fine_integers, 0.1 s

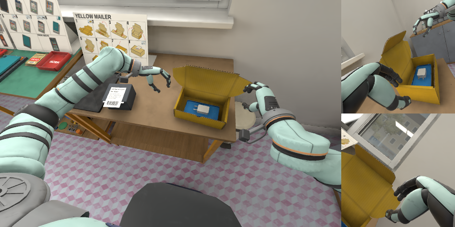R 504 -134 897, 59 22 -78, 79 3 61, 31, tips 12 17 104, 18 62 105, 4 60 105. L 543 163 842, -18 -43 -89, -59 76 -25, 32, tips 13 -17 104, 18 -61 105, 3 -62 105. Base. Head 14 45. Camera 200 20 1243, 49 17 -86, 24 -97 -6
50424,-13426,89710,18050,20115,8390,3136,1242,1728,10431,1818,6209,10490,361,6038,10521,54293,16274,84224,8315,-26592,5286,3186,1279,-1709,10417,1762,-6126,10499,302,-6184,10530,0,0,0,2488,7816

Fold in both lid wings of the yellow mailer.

50641,-14990,89439,19393,20426,9078,3137,1256,1760,10437,1818,6187,10487,360,6093,10548,54731,16894,84523,9802,-25305,5980,3209,1288,-1709,10417,1759,-6128,10496,296,-6230,10497,10,4,3,2463,7817
